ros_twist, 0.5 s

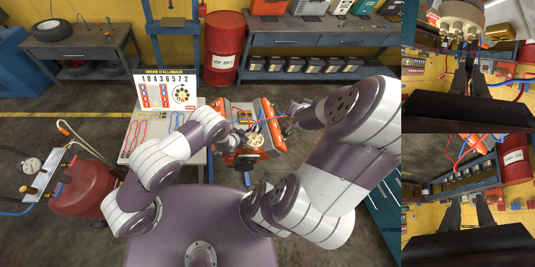R 452 -409 1270, 74 -41 -54, 47 88 -3, 32. L 453 -249 1066, 59 -69 -42, 76 65 0, 14. Base. Head 0 57. Camera 11 -3 1745, 54 0 -84, 0 -100 0

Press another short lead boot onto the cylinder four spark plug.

right_twist: {linear: {x: -0.010, y: -0.028, z: 0.006}, angular: {x: 0.02, y: -0.05, z: -0.10}}
right_gripper: {position: 0.032}
left_twist: {linear: {x: 0.022, y: -0.032, z: -0.026}, angular: {x: 0.00, y: 0.01, z: -0.02}}
left_gripper: {position: 0.000}
cmd_vel: {linear: {x: 0.000, y: 0.000}, angular: {z: 0.000}}
head: {pan: 0.00, tilt: 0.00}
